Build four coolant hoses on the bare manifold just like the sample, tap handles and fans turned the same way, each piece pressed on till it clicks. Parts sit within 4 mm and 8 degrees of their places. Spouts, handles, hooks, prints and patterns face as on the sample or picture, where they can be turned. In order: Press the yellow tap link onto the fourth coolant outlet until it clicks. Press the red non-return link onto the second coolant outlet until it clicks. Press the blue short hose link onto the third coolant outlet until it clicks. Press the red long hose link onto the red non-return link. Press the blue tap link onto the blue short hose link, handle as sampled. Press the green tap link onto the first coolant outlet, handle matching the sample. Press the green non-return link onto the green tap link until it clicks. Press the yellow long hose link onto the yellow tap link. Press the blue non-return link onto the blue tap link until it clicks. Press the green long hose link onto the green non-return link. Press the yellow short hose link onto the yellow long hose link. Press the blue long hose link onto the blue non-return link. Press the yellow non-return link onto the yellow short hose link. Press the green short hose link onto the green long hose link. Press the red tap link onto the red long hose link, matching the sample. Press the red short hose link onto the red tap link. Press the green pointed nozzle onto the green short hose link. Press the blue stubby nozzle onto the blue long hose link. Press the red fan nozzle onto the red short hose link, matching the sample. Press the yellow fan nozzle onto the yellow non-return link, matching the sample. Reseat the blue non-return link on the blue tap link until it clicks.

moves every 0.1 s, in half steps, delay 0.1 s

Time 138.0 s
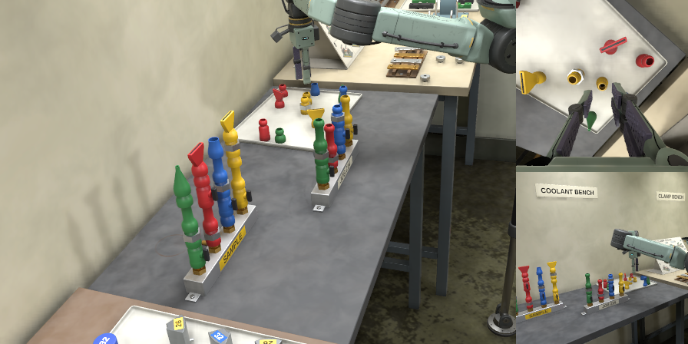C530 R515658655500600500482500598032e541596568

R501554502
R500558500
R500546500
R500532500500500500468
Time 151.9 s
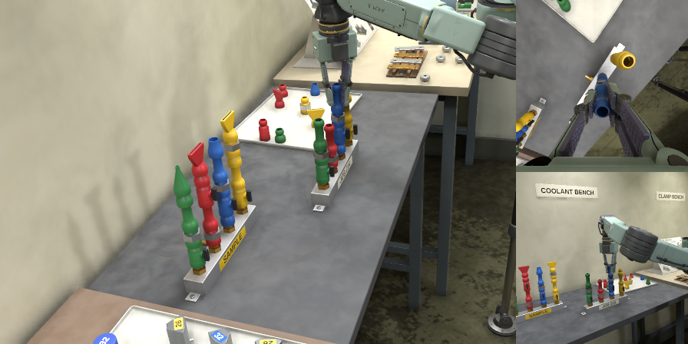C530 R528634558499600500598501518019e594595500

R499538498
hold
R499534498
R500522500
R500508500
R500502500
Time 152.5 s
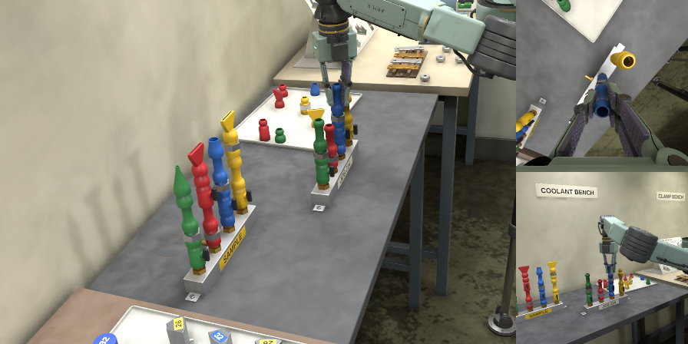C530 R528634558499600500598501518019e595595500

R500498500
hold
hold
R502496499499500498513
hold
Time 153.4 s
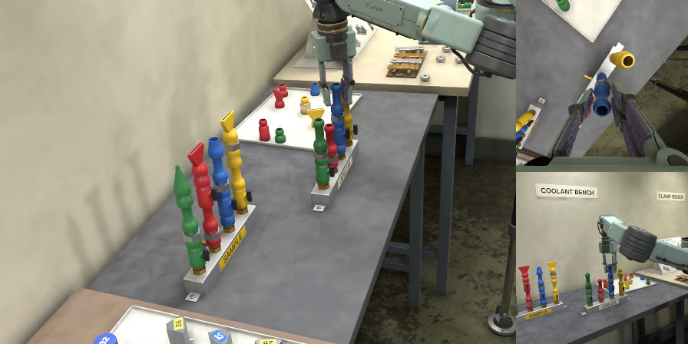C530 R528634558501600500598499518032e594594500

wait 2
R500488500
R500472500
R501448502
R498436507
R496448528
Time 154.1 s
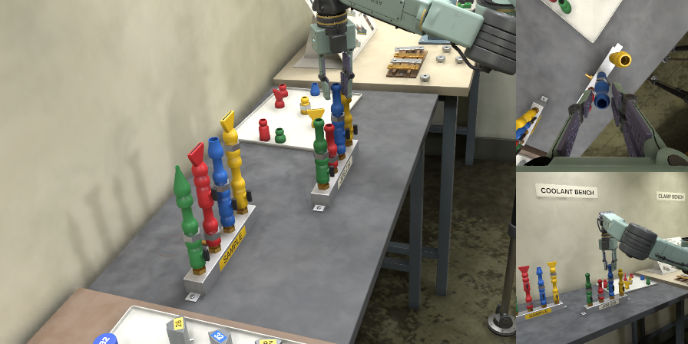C530 R528626558501600500598499518032e594590502

R492472552
R485498579
R482518597
R480532605
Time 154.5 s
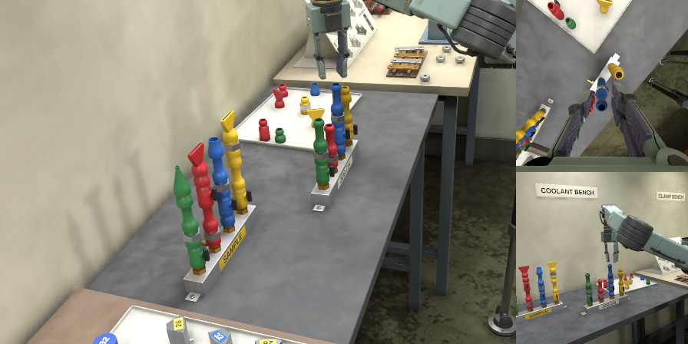C530 R526622570501600500598499518032e584585509

R479536608501500502500
R480538605
R480540607e420522556
R482544605e419532558
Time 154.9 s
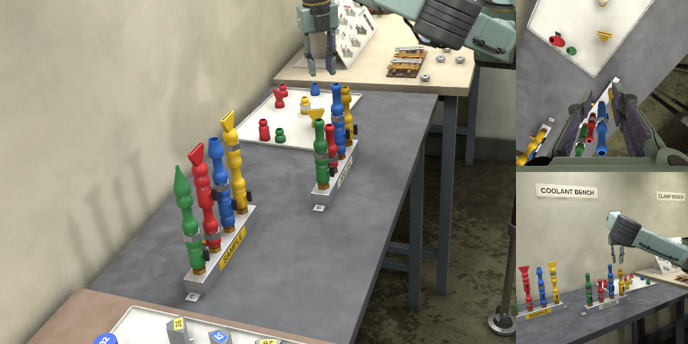C530 R521629593500600499598500518032e569585521

R481546603
R481546601
R481548601
R481554601
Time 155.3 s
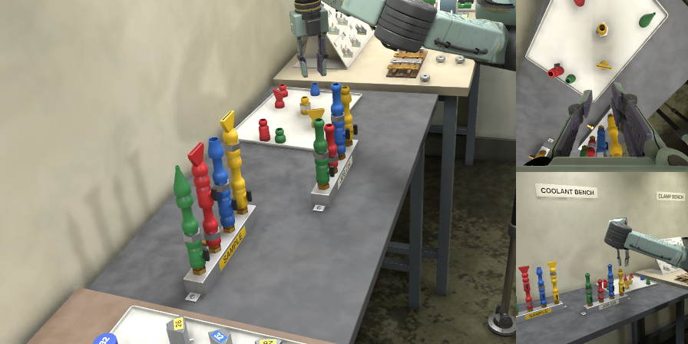C530 R518639614500600499598500518032e555589536

R480558599
R481560588
R484562577
R490554553
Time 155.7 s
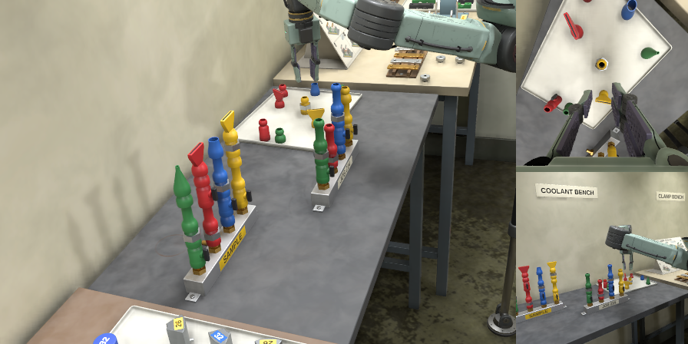C530 R514651634501600499598499518032e545594552

R494540531
R495522512
R497510503
hold
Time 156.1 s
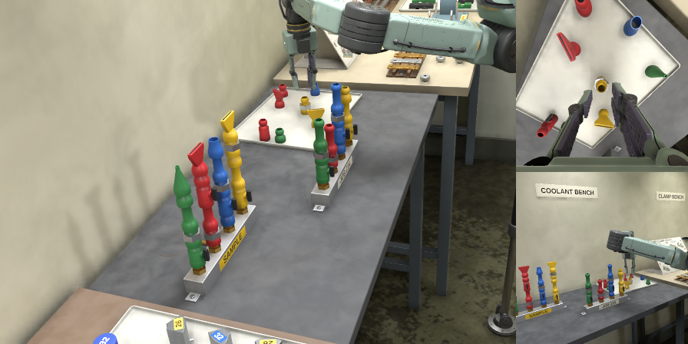C530 R513658640500600500598500518032e543597555

hold
hold
R502512499
R502526499
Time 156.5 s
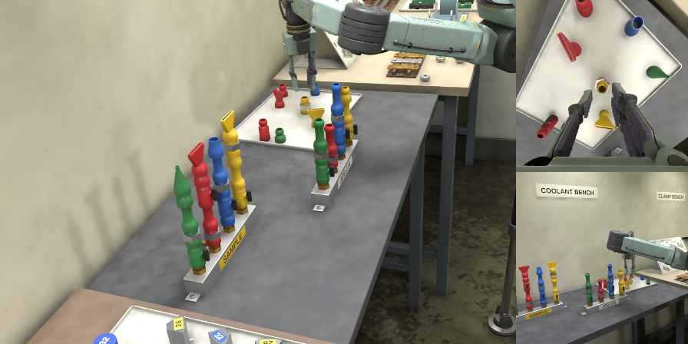C530 R513659640500600500598500518032e543597555

R499540498
R500542500
R502536499
R500524500501502502468
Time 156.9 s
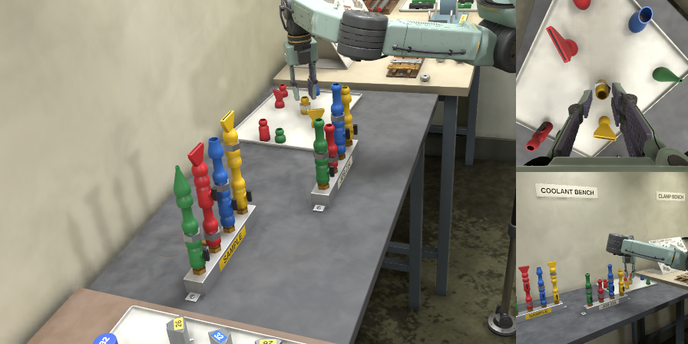C530 R513667640500600500598500518032e542601554

R500512500
R500506500500500500500
hold
hold
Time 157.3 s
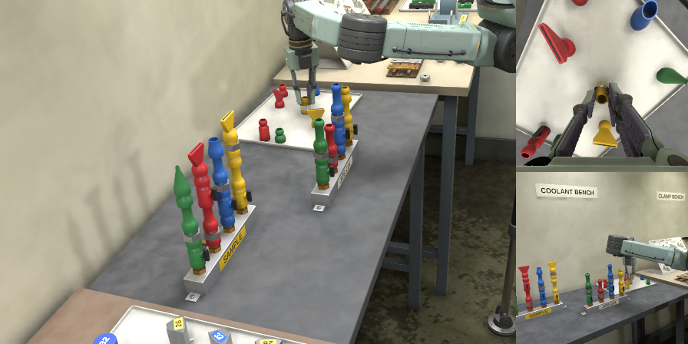C530 R513669640500600500598500518021e542601554

hold
hold
R501488498
R503470495
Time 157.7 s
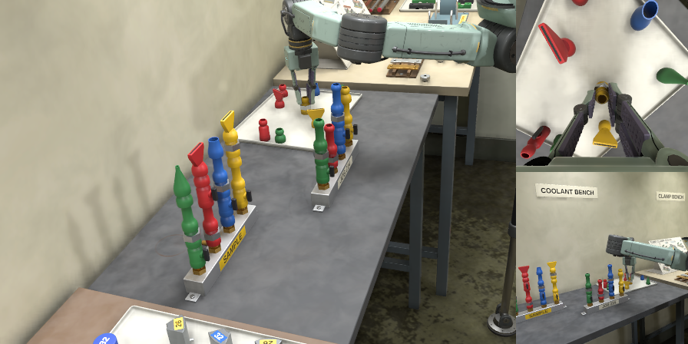C530 R513667640500600500598500518020e542601554

R506442484500498500500
R510420468500496500500
R515412450500496500500
R521412434499494498500
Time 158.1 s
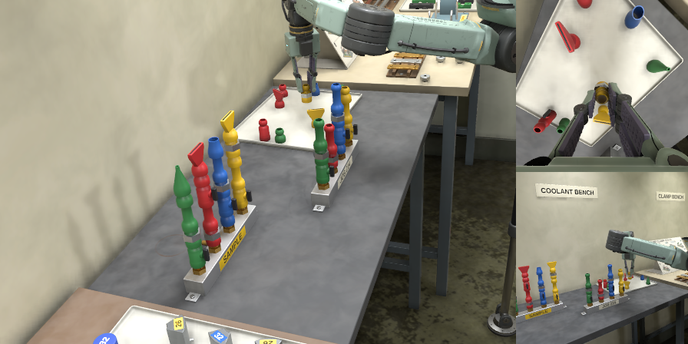C530 R515653634499600501598501520020e547594548

R525418420499492498500
R527426413499492498500
R530432406498492499500
R529440404498492499500
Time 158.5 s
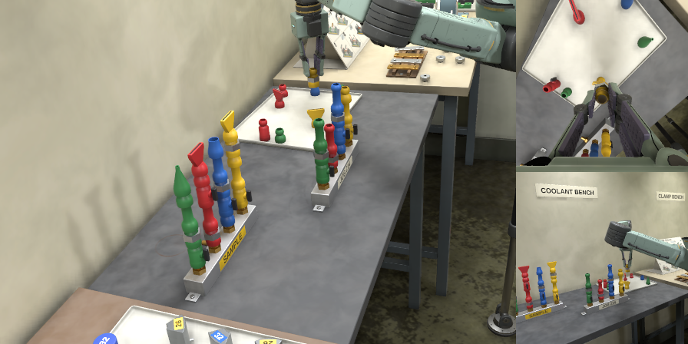C530 R521637616499600501597501525020e558586534

R530446402499490498500
R531448398499490498500
R533452395499490498500
R533458397498490499500
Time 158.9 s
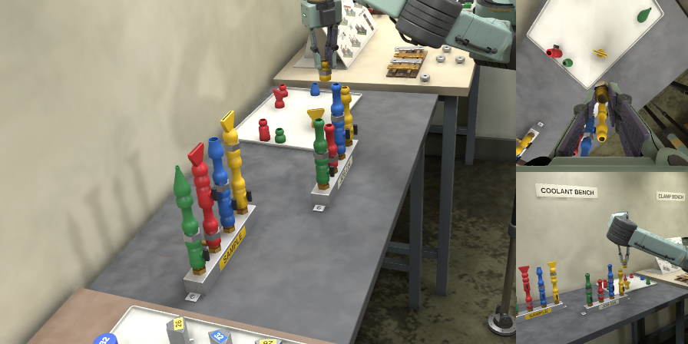C530 R527626595499600501595500532020e572584519

R533466395499490498500
R530474402499490498500
R524488425
R516500448498496499500
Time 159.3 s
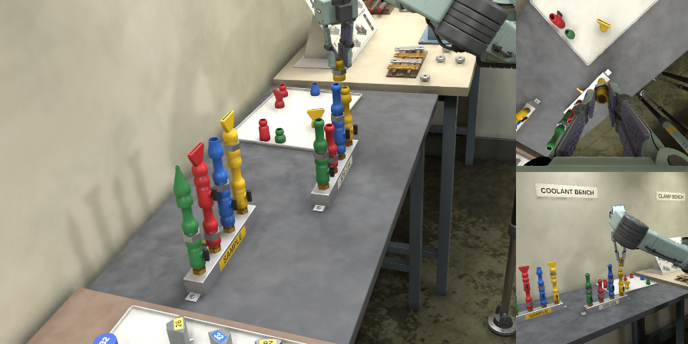C530 R533620576500600501593500538020e587586507

R506506476
hold
hold
R500500500
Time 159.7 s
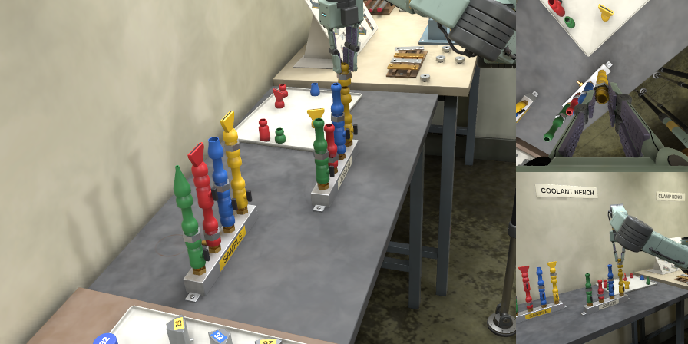C530 R534621573500600500592500538020e589587506

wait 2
R500508500
R500516500500498500500
R502522499
R502524499
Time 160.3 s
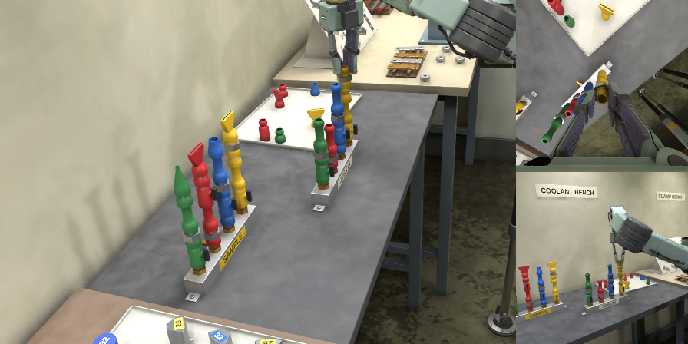C530 R534624573500600500592500539020e589588505

R500526500
R500528500
R500526500
R499534498
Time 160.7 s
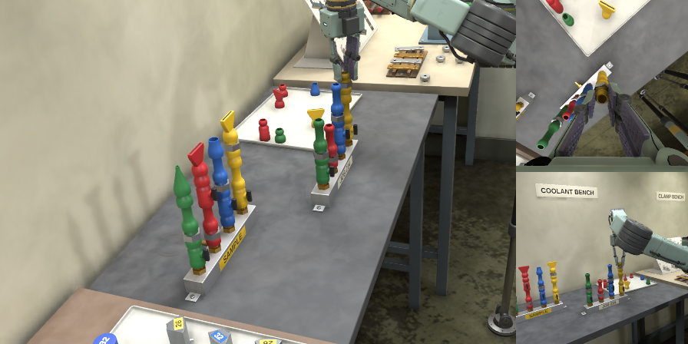C530 R534627573499600500592501539020e589589505

R499536498
R499538498
hold
hold
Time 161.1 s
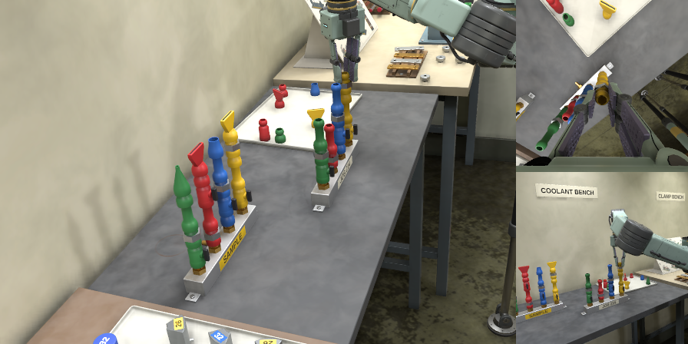C530 R534627573499600500592501539020e589590504

R499520498
R499508498
R499502498
R501498498
R502496499
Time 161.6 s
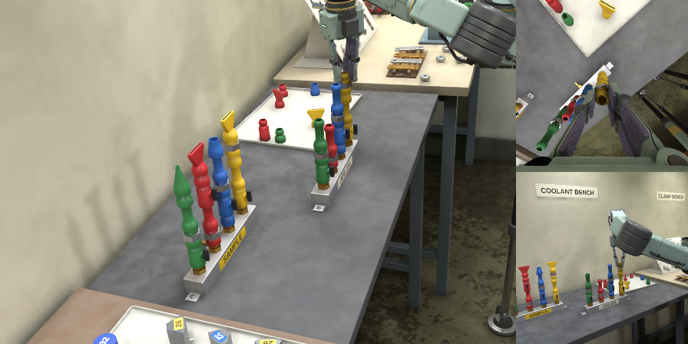C530 R534627573500600500592500539020e589590505

hold
hold
R501496498500500500512
hold
hold
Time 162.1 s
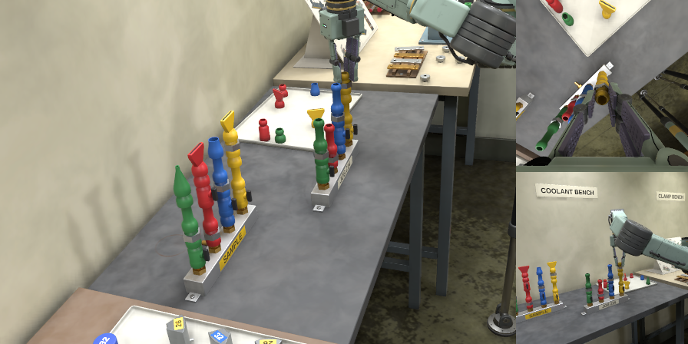C530 R534627572499600500592500540027e589590504

hold
hold
hold
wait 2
R500488500
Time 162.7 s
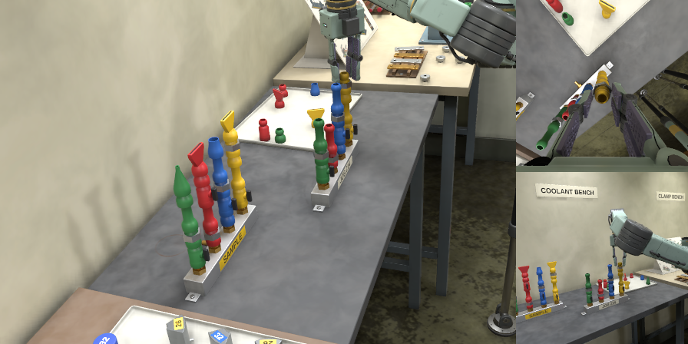C530 R534627572500600500592500539032e589589504

R497476503
R486464510
R471460521
R448482536
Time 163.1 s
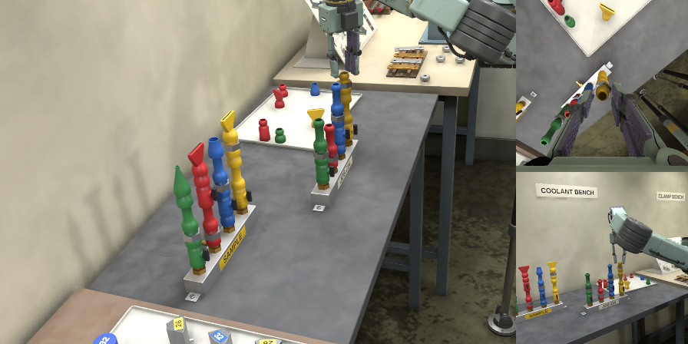C530 R532621574500600500592500539032e586586508

R429514549
R420542556
R418558556500500500500
R423568553
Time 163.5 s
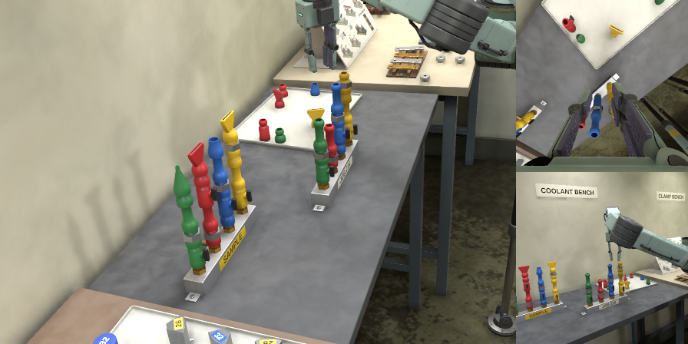C530 R518625584501600500592499539032e572586518

R423574553
R427578550
R432582546
R441586540
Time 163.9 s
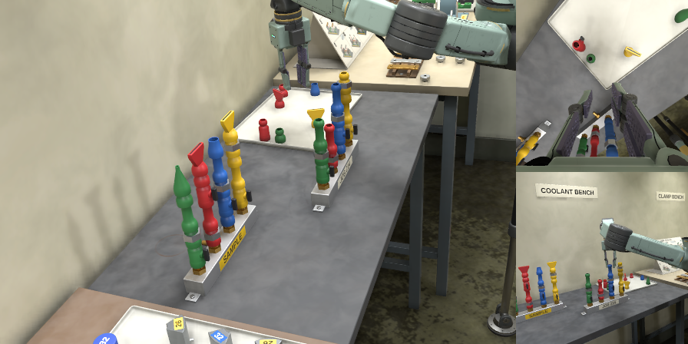C530 R503640594501600500592499539032e559593527

R450588535
R467572522
R481552514
R493526504
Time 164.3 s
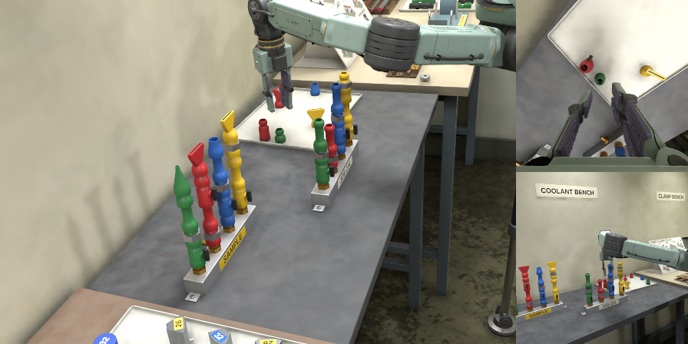C530 R494656600501600500592499539032e552600533

R498512501
hold
hold
hold
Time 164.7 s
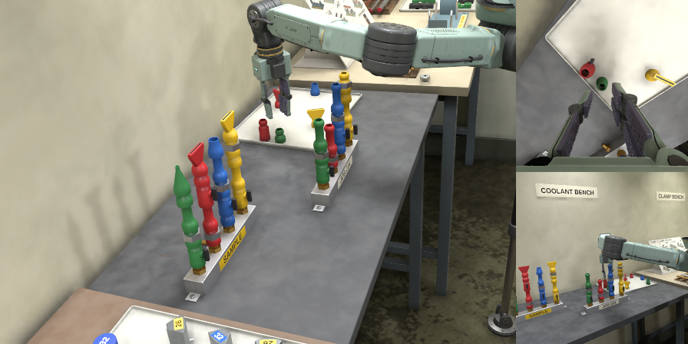C530 R493658601500600500592500539032e552601532

R500518500
R502538499
R502554499
R500558500
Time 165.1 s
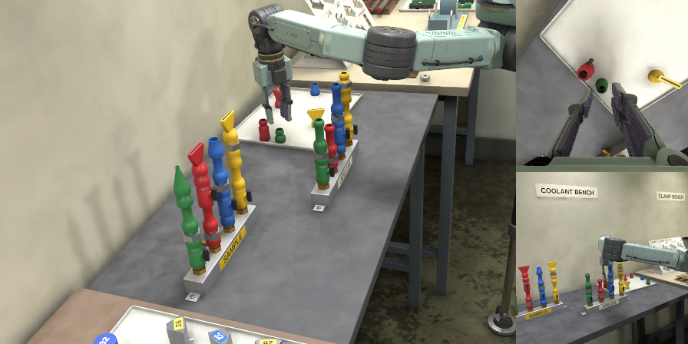C530 R493665601500600500592500539032e552604532

R500548500
R501534502500500500468
R500516500
R500506500
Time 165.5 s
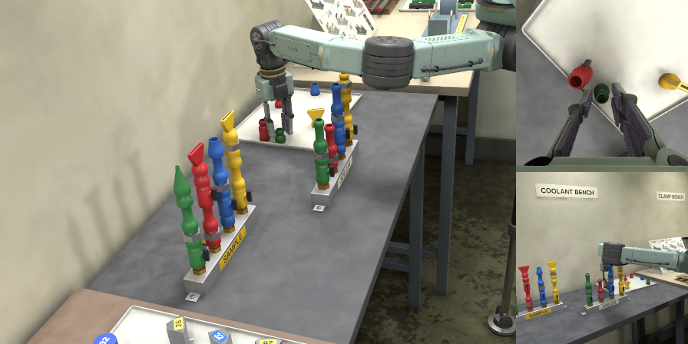C530 R493672601500600500592500539028e551608532

R500502500
hold
hold
hold
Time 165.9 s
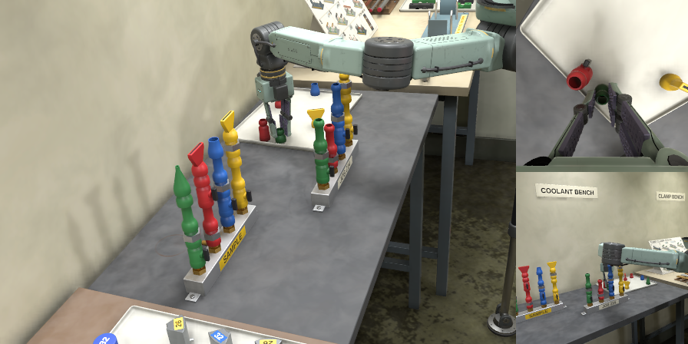C530 R493672601500600500592500539021e551608531

hold
R499488498
R501472496
R504446484
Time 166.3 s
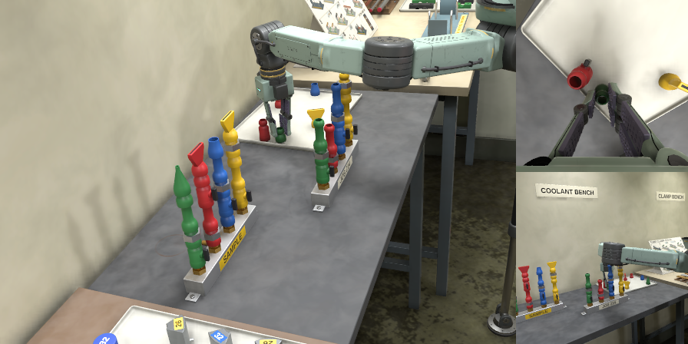C530 R493670600500600500592500539020e552607531

R508426471
R514414454
R519414441
R521420428
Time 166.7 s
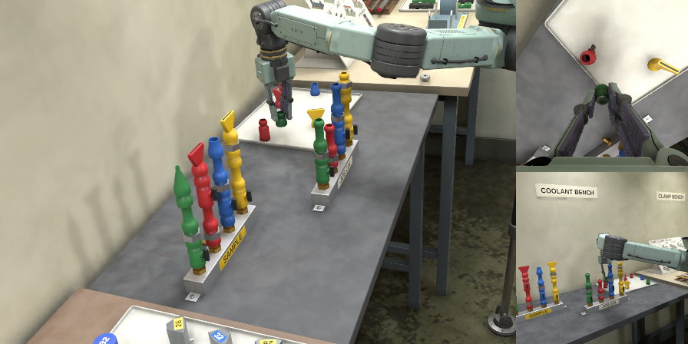C530 R496653592500600500592500539020e558598526

R523428421
R526436414
R526438409
R528444407
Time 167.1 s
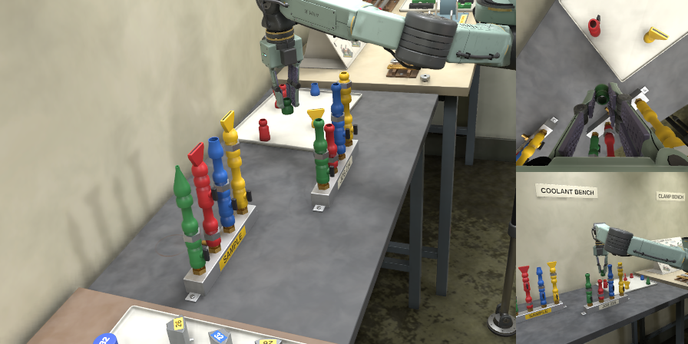C530 R501639574500600501592500539020e569593516

R529446404498500501500
R529452404
R529456403
R529458398
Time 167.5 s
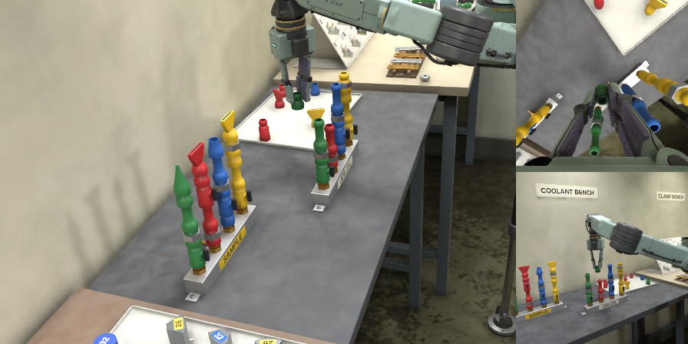C530 R507628554499600500592501539020e582590508

R529462398
R530468400
R528478409
R520490430
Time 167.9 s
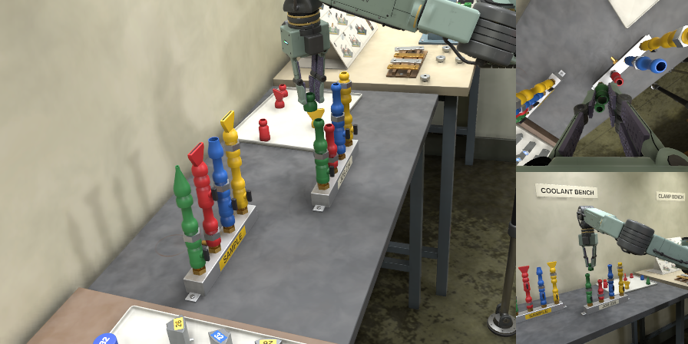C530 R513621533499600500592501539020e594589502

R512500455
R505506480
R502504493
hold
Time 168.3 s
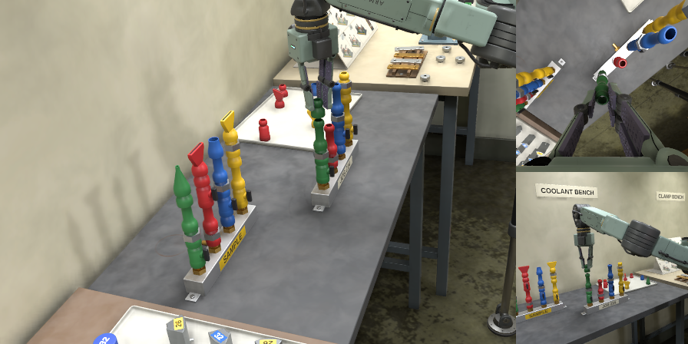C530 R515622527500600500592500539020e596590501

R500500500
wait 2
R500508500
R500516500
R500522500
R500524500
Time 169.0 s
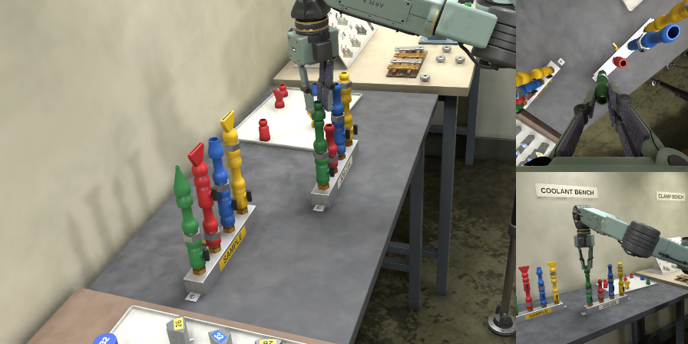C530 R515624527500600500592500539020e597592500

R500526500
R500526500
R500526500501500498500
R498534501501500498500
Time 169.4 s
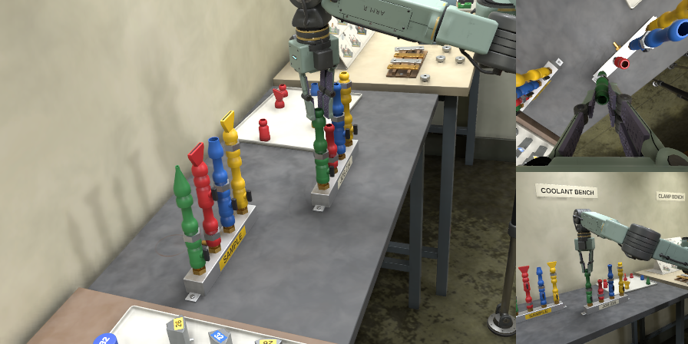C530 R515627527499600500592501539020e597593500

R498536501
R499538498
hold
hold
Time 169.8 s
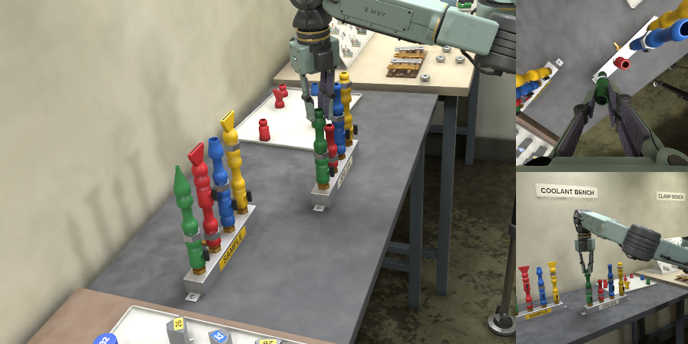C530 R515628527499600500592501539020e597594499

R498522501
R498508501
R500502500
R500498500
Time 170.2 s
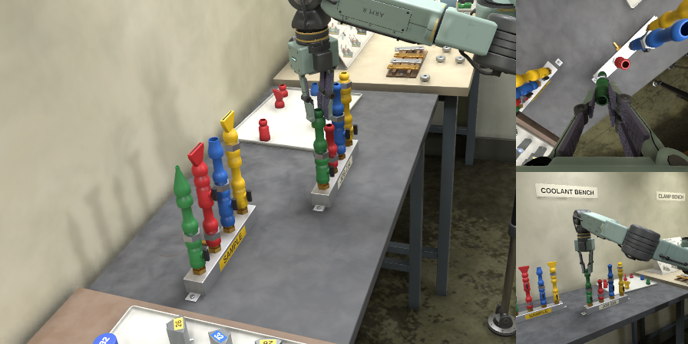C530 R515628527500600500592500539020e597593500

R500496500
hold
hold
R502496499500500500512
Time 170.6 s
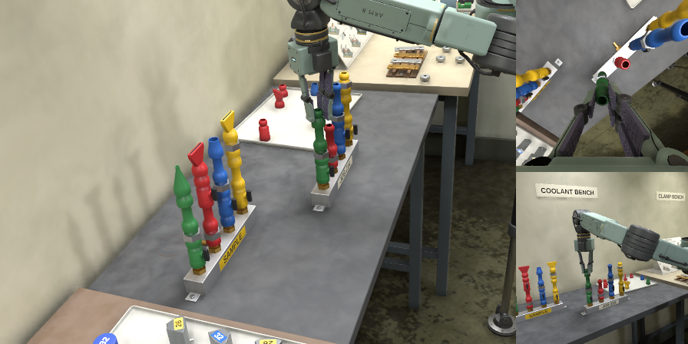C530 R515628527500600500592500539020e597593500

hold
hold
hold
hold
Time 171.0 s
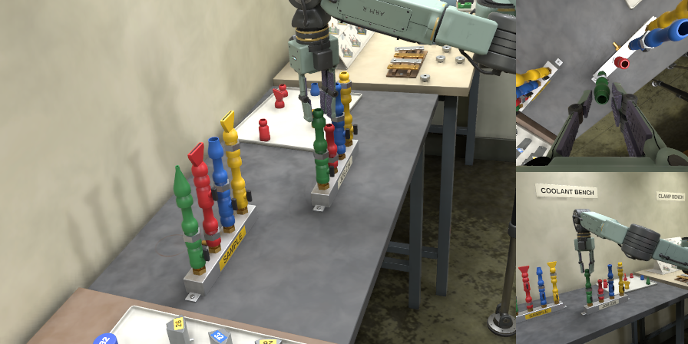C530 R515627527500600500592500539032e597593500

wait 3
R500490500
R499480502
R495470512
R489468526
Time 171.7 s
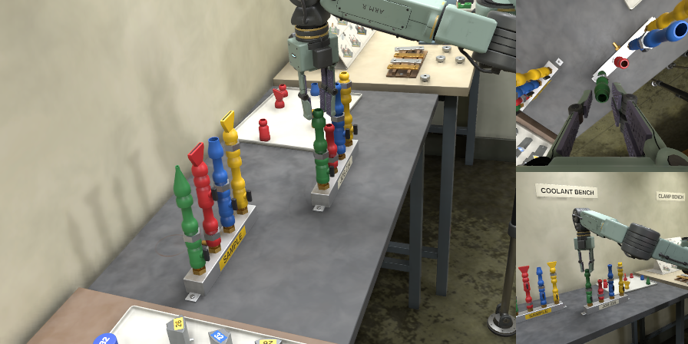C530 R515624527500600500592500539032e596591501

R477482552
R469502575500498500500
R463518589500496500500
R460524594500496500500
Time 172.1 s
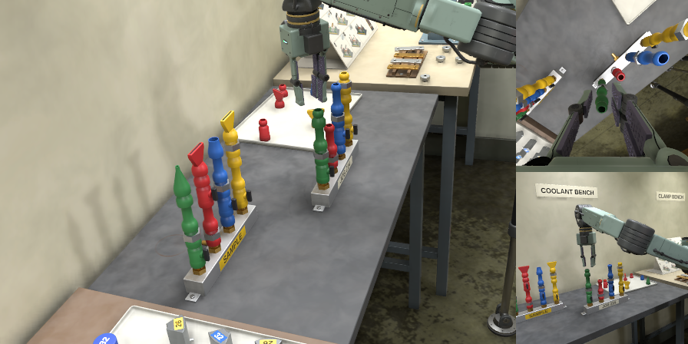C530 R510622540500600500592500540032e587589506

R461530596
R461534596500498500500
R462536594500496500500
R460538594501496502500
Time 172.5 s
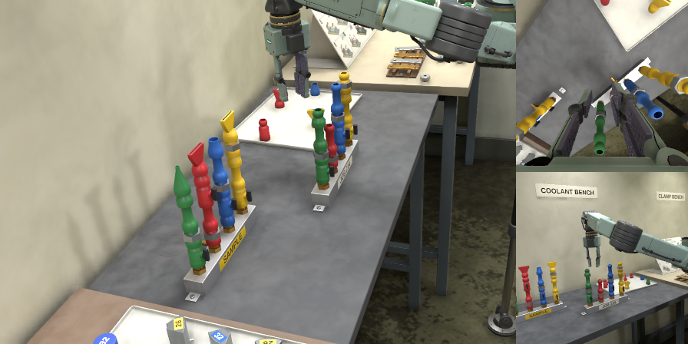C530 R502628560501600500591499542032e574589514

R460540594
R462542592501498502500
R462544594501496502500
R463548591
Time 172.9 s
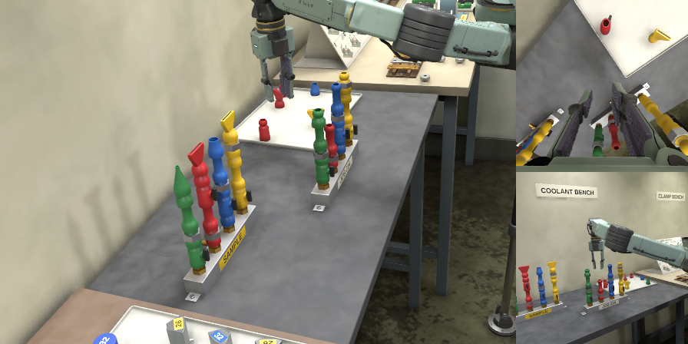C530 R494637579500600499590500544032e561592525

R465552589502498499500
R465554583502498499500
R467558576501498502500
R472560564501498502500
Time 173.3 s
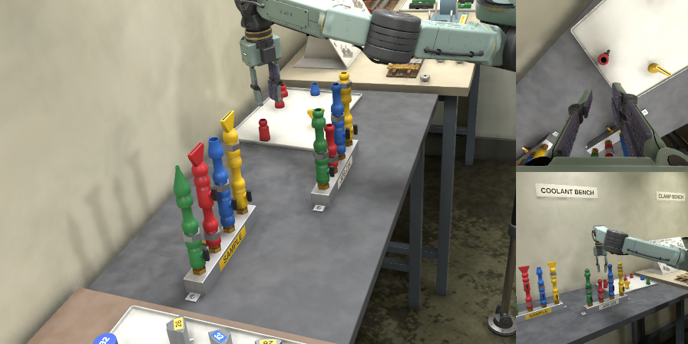C530 R486648598501600500589499546032e550597538

R481552545501498502500
R490538524
R496520509
R500508500
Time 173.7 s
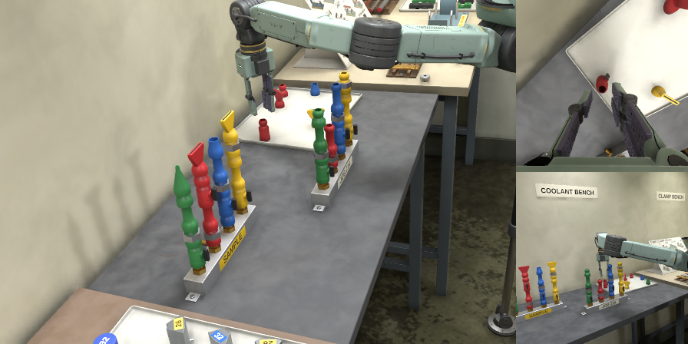C530 R483658606500600500588500547032e547601542

hold
hold
hold
R500516500
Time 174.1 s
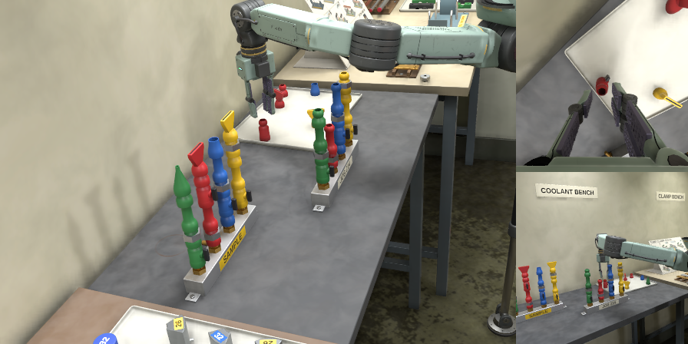C530 R483658606500600500588500547032e547602542

R500532500
R502538499
R500532500500500500468
R500522500
